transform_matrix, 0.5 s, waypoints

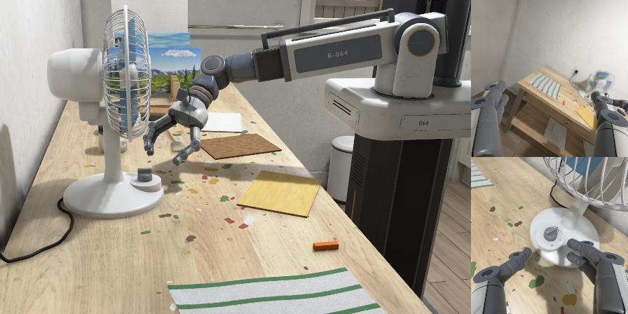R 67 -740 81, 55 -55 -62, -58 -79 19, 54, tips 0 -36 145, 12 35 146, -12 35 146. L 550 16 338, 22 -96 -17, -87 -27 41, 126, tips 0 75 145, 12 -74 147, -12 -74 147. Camera 1116 -807 476, -91 20 -36, 20 98 4
right matrix: 0.594 -0.585 0.552 0.067 -0.262 -0.790 -0.555 -0.740 0.760 0.185 -0.622 0.081; gripper: 0.054; thumb: 0.000 -0.036 0.145; index: 0.012 0.035 0.146; middle: -0.012 0.035 0.146
left matrix: 0.436 -0.874 0.215 0.550 -0.062 -0.268 -0.961 0.016 0.898 0.406 -0.171 0.338; gripper: 0.126; thumb: 0.000 0.075 0.145; index: 0.012 -0.074 0.147; middle: -0.012 -0.074 0.147

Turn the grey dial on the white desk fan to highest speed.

right matrix: 0.593 -0.598 0.539 0.065 -0.260 -0.776 -0.574 -0.745 0.762 0.200 -0.616 0.082; gripper: 0.055; index: 0.012 0.036 0.146; middle: -0.012 0.036 0.146
